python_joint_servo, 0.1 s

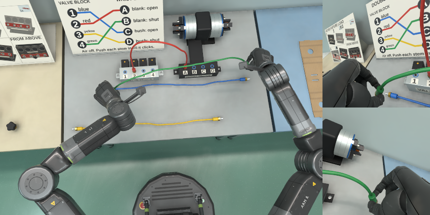R joints 94 44 -78 70 62 -66 51, 690 -322 976, 10 13 -99, 94 -33 5, 2, tips 16 35 123, 16 60 125, 7 45 62, -10 43 55, -22 42 51. L joints 111 38 -106 98 50 -83 108, 619 229 976, 28 1 -96, -73 -65 -22, 3, tips 15 -34 124, 16 -58 126, 7 -45 62, -10 -43 56, -22 -42 51. Torso joints 237. Base. Camera 322 61 1949, 22 -2 -98, -7 -100 0
right.servo_j([1.640, 0.764, -1.363, 1.214, 1.079, -1.150, 0.883])
right.gripper.move(0.002)
right.move_thumb(0.016, 0.035, 0.123)
right.move_index(0.016, 0.060, 0.125)
right.move_middle(0.007, 0.045, 0.062)
right.move_ring(-0.010, 0.043, 0.055)
right.move_little(-0.022, 0.042, 0.051)
left.servo_j([1.930, 0.671, -1.857, 1.710, 0.872, -1.453, 1.885])
left.gripper.move(0.003)
left.move_thumb(0.015, -0.034, 0.124)
left.move_index(0.016, -0.058, 0.126)
left.move_middle(0.007, -0.045, 0.062)
left.move_ring(-0.010, -0.043, 0.056)
left.move_little(-0.022, -0.042, 0.051)
torso.move(0.237)
base.move(0.000, 0.000, 0.000)

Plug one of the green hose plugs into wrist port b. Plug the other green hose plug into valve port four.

right.servo_j([1.606, 0.737, -1.324, 1.212, 1.101, -1.099, 0.993])
right.gripper.move(0.000)
right.move_thumb(0.017, 0.047, 0.119)
right.move_index(0.017, 0.049, 0.121)
right.move_ring(-0.011, 0.043, 0.055)
right.move_little(-0.021, 0.041, 0.051)
left.servo_j([1.891, 0.654, -1.812, 1.738, 0.840, -1.469, 2.072])
left.gripper.move(0.000)
left.move_thumb(0.017, -0.049, 0.119)
left.move_index(0.019, -0.042, 0.120)
left.move_ring(-0.011, -0.044, 0.056)
